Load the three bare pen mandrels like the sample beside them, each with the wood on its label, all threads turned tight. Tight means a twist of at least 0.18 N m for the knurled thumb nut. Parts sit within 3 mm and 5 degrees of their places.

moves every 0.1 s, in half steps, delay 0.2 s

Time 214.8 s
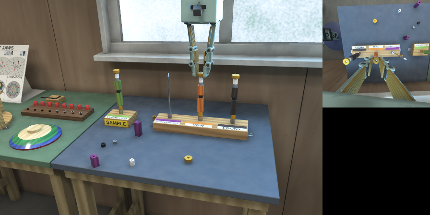C524 R532572489499600500414499552024e602405441

R504500502500580500500
R504500502502580499500
R504500502500580497500
R504500502499578498500
R504500502500580500500
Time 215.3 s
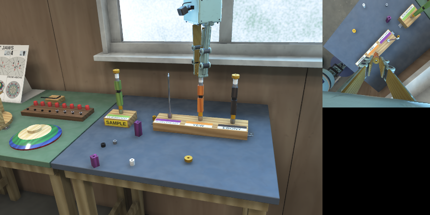C524 R532572489500600500474500596024e602405441

R503500500499580498500
R503500500499580498500
R503500500499580498500
R503500500500580500500
R503500500500578500500
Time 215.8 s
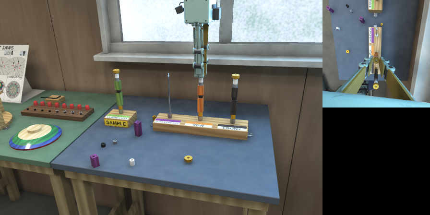C524 R532572489500600500548500588024e602405441

R503500500500578500500
R503500500499580498500
R503500500499580498500
R503500500499580498500
R503500500500580500500
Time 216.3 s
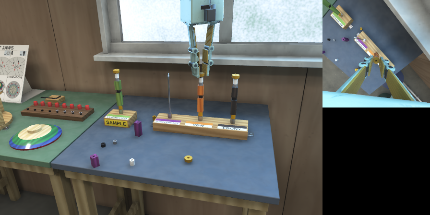C524 R532572489500600500595500531024e602405441

R503500500500580500500
R503500500500578500500
R503500500500578500500
R503500500500580500500
R503500500500580500500
